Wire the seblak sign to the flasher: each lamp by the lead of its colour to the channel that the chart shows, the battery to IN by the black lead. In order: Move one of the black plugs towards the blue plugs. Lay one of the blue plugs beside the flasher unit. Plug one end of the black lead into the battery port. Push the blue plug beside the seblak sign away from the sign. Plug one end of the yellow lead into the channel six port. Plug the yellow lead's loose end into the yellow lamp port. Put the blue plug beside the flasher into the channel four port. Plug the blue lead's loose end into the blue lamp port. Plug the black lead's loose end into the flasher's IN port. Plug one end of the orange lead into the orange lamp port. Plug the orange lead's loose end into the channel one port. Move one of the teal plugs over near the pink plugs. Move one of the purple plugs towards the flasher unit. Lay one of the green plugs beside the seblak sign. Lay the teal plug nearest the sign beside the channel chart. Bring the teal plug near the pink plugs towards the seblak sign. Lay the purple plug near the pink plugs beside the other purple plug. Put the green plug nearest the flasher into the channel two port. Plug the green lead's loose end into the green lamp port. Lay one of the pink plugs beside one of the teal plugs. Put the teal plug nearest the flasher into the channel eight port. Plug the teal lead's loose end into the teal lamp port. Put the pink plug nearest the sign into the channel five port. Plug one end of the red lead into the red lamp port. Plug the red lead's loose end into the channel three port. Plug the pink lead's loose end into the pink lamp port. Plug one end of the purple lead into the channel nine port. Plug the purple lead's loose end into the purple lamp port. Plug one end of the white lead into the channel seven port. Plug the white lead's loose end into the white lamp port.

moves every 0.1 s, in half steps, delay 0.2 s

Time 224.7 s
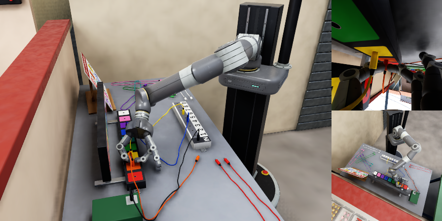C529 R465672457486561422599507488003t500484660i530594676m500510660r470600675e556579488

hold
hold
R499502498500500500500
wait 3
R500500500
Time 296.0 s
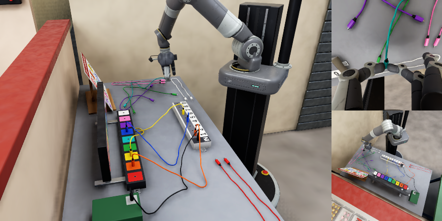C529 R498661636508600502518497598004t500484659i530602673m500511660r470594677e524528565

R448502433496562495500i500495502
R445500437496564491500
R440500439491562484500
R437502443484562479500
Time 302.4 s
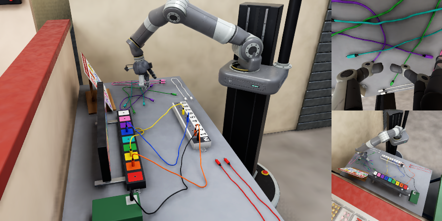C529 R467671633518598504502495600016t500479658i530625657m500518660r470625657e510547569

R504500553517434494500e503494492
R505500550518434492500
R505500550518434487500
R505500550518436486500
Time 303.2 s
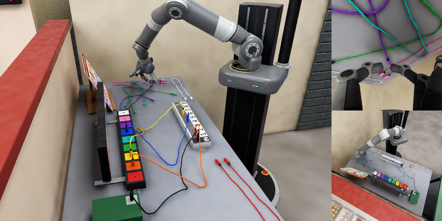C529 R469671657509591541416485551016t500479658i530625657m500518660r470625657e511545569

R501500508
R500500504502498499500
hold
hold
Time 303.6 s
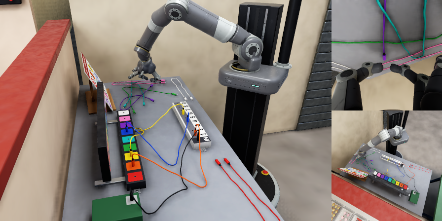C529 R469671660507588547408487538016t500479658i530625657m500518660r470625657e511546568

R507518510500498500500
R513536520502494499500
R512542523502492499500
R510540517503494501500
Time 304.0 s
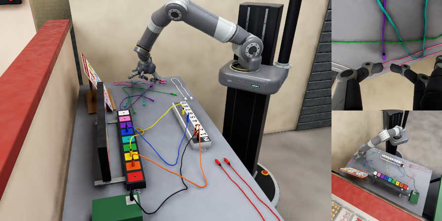C529 R470673662507588548408487536016t500479658i530625657m500518660r470625657e509548570

R507532510
R503522503
R500514500
R500510500
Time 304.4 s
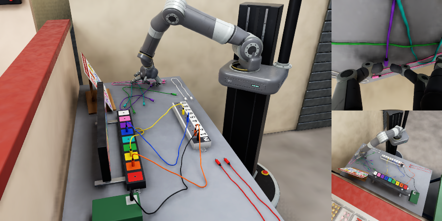C529 R472681665505587549407487533016t500479658i530625657m500518660r470625657e507552572

hold
hold
hold
hold
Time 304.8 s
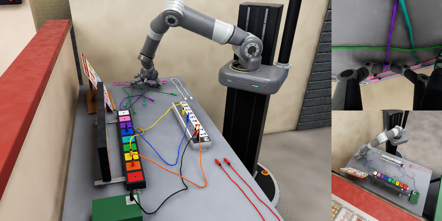C529 R472683665505587549406487533016t500479658i530625657m500518660r470625657e507553573

hold
hold
Rt500505500m500495500
hold
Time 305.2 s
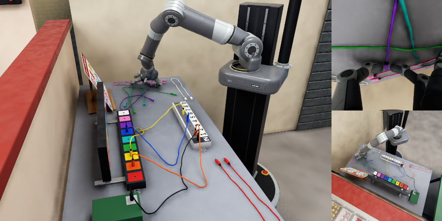C529 R472683665505587549406487533016t500479658i530625657m500518660r470625657e507553573

Rt500505500m500495500
Rt500504500m500495500
R500500500t500504500m500495500
Rt500501499i500499501m500496498
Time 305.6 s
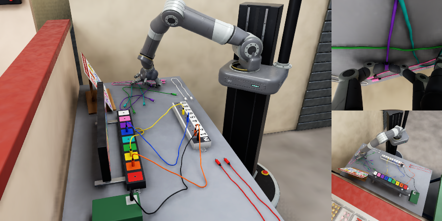C529 R472683665505587549406487533007t500484658i530625657m500514660r470625657e507553573

Rt500501498i500496503m500496497r500497503
Rt500504497i500495504m500493496r500494505
Ri500494505m500492496r500493506
Ri500493505
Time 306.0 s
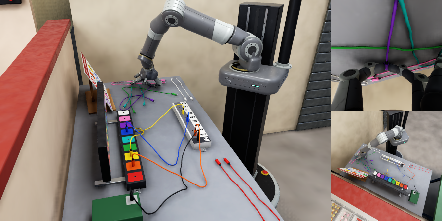C529 R472683665505587549406487533005t500484658i530623659m500512660r470624658e506553573

Rt500506497i500493506m500491495r500493505
Ri500492506m500490495r500493505
Rt500507497i500492505r500492505
Rt500507496i500494504m500489494r500492505
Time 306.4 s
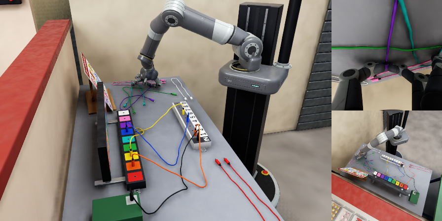C529 R472683665505587549407487533005t500484658i530616664m500512660r470616664e507553573

Ri500494504m500488494r500492505
Rt500508496i500493504m500487493
R502502499499500498500t500508495i500494503r500497502
R502502499t500509495i500496502m500486492r500501500
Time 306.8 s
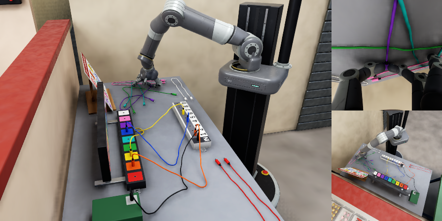C529 R471683665504587549407486533004t500484658i530610668m500512660r470607670e507553573

Ri500498502m500485491r500502499
Rt500510494i500498501
Ri500498501m500484490r500501499
Rt500511494m500483490
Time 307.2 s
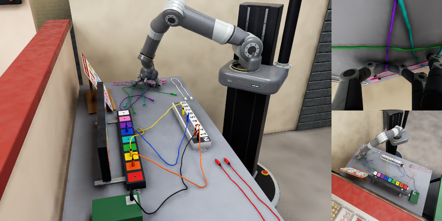C529 R472683665504587549407486533004t500484658i530610668m500512660r470607671e507553573

Rt500507496i500499501m500488494
Rt500502499i500499501m500497499
Rt500499500i500500501m500501500r500499501
Rt500498500m500502500
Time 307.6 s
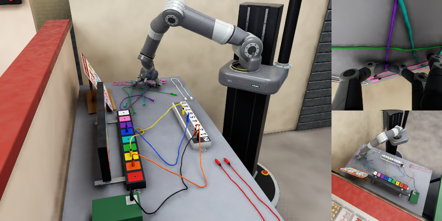C529 R472683665505587549407486533004t500484658i530610668m500512661r470607670e507553573

hold
hold
hold
Ri500498501
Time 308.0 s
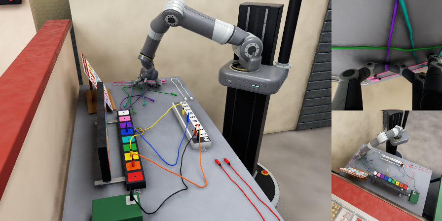C529 R472683665505587549407487533008t500483658i530611668m500514661r470606671e507553573

hold
Ri500498500
hold
hold
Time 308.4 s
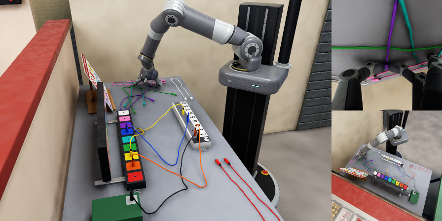C529 R472683665505587549407487533008t500483658i530611668m500514661r470606671e507553573

Rt500505499i500514490m500494499r500518486
hold
Rt500502500m500498500
Rt500504498i500501499m500493496r500504497
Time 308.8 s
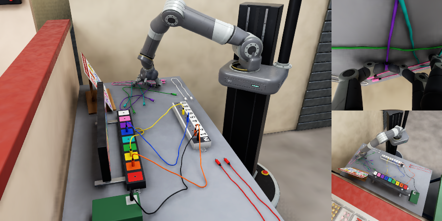C529 R472683665505587549406487533005t500484658i530621660m500512661r470618662e507553573

Rm500492495r500497503
Rt500505497i500497503m500491495
Ri500495504r500494505
Rt500506496i500494505m500490494r500494505
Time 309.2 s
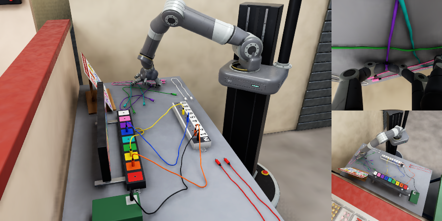C529 R472683665505587549406487533005t500484658i530622659m500512661r470621660e507553573

Ri500494505m500489494r500493505
Rt500507496i500493505r500493505
Ri500494504m500488493r500494504
R500498500t500508496m500487493r500492505
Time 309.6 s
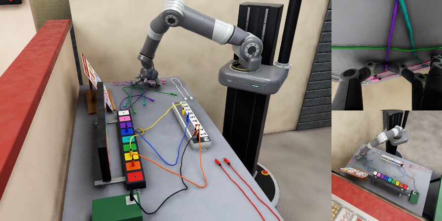C529 R472683665505587549406487533005t500484658i530615665m500512661r470613666e506553573

R500492500t500508495i500493504m500486492r500493504
R500480500t500509495i500493505r500494504
R500462500i500493504m500485491r500495503
R502446499498500501500t500510494i500493504m500484490r500494503
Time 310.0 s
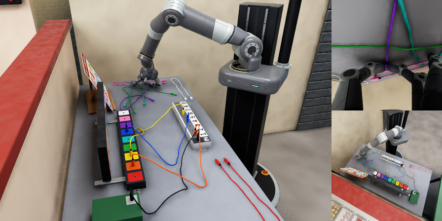C529 R471681665505587549406487533004t500484658i530608669m500512661r470605671e507552573

R507448497492508501500
R513460494485516505500i500494503m500483490r500495502
R522476486473530508500t500511493i500495503m500482489r500497502
R533488476463544510500i500497501r500499501
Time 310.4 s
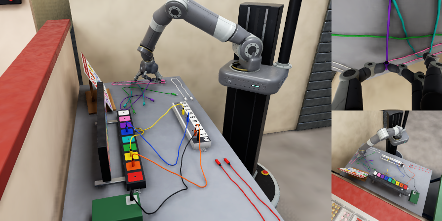C529 R473671664506590543409487539004t500484658i530601673m500512661r470599674e512542575

R540496467460554513500t500512493i500500499m500481488r500501500
R541498460463562516500t500513492i500503498r500503498
R541498453472564515500i500504498m500480487r500504498
R537500451481564511500i500504498m500479486r500504498
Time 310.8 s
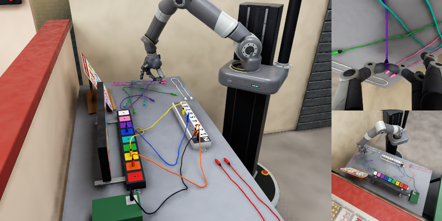C529 R481669656507599515432494574004t500484659i530599674m500512661r470599675e519534588

R529502448491566504500t500514491
R523502444499566498500m500478485r500501499
R515500441506564489500
R508500439508562479500t500515490m500477484
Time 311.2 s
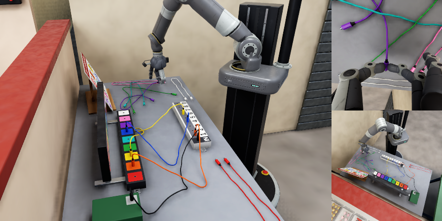C529 R488669645507600504477498597004t500484659i530603672m500512661r470603673e521531582

R501502438509560467500i500499501m500476484r500499500
R497504440511558456500t500516489m500475483r500499501
R494510448510550454500
R493518459509540457500t500517488i500498501m500474482r500498501
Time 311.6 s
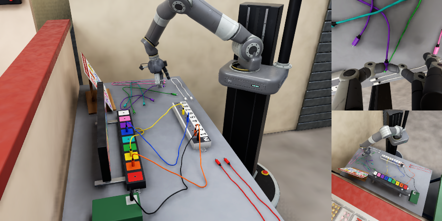C529 R489669631531595503523490597004t500484659i530602672m500512661r470602672e512543564

R496532476503526468500
R499544487500512480500t500518488i500497501m500473481r500497501
R500542496500504491500
R502536499499500498500i500497502r500498501
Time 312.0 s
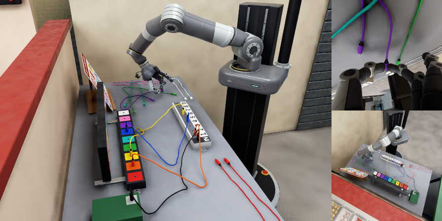C529 R489675625553585498540478589004t500484659i530600674m500512661r470600674e504561563

R503526501t500515490i500495503m500478485r500495503
R501520502t500511492i500493503m500483489r500493504
R497512499t500510493i500495502m500485491r500494503
R499506498r500498501
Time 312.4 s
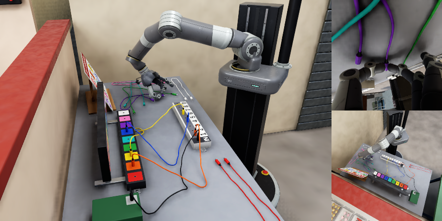C529 R489682624554584497539478589004t500484659i530595676m500512661r470596676e502566564

R500504500t500511493i500501500m500483490
Rt500513491m500480487r500502499
Rt500515490m500478485
Rt500517489m500475483
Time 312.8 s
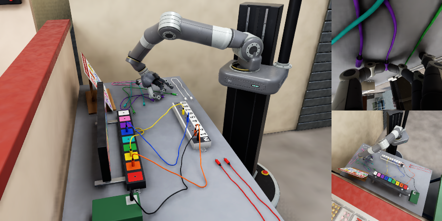C529 R489683624554584498539477589004t500485659i530595676m500512661r470593677e502566564

R500500500t500518487m500472480
hold
hold
hold
Rt500516489m500476484
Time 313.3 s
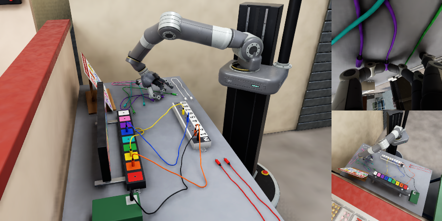C529 R489682624554584498539478589004t500485659i530595676m500512661r470594677e502566564

Rt500507496m500489494
Rt500499500m500501500
Rt500498500m500502500
Rt500496500m500504500
Rt500495500m500505500
Rt500492500i500511494m500509500r500513494
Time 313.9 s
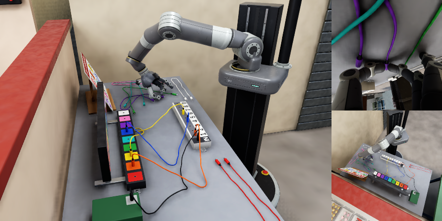C529 R489683624554584498539478589006t500484659i530595676m500513661r470594677e502566564

Rt500493500i500515492m500507499r500517491
Rt500493500i500527483r500517490
Rt500495500i500519487r500513491
Rt500496500i500513490r500512491
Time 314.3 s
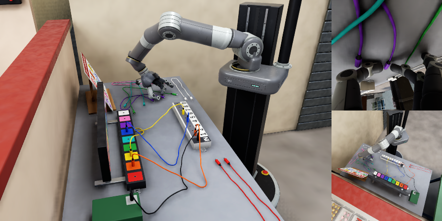C529 R489682624554584497539478589020t500478658i530606671m500521660r470607671e502566564

Ri500505495r500512491
hold
R500500500t500499501
R500498500r500502498
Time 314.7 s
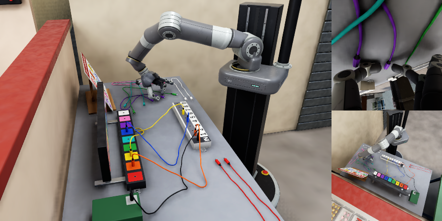C529 R489682624553584497539478589024t500475657i530619662m500522660r470622659e502566564

R500488500t500500501i500505496
R502478499t500501501i500508493
R500460500t500502500i500505496r500503497
R500446500i500504497
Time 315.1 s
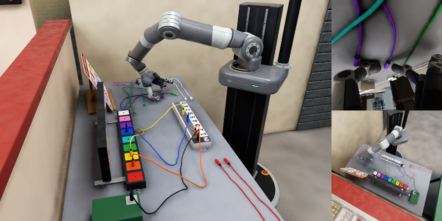C529 R489681624554584497539478589025t500474658i530620661m500522660r470623659e503564564

R501460502
hold
R500500500
hold
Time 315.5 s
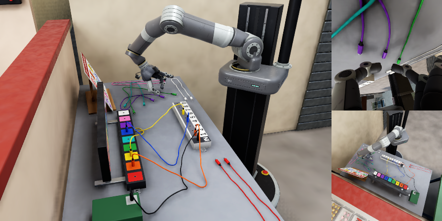C529 R489672624553585498539478589023t500475658i530624657m500522660r470623659e505559563

Rt500502500m500497500r500502498
R500492500t500503499i500500499m500495498
R500480500t500501500i500501499m500498500
R500460500498498501500t500504498i500500499m500494497r500502498
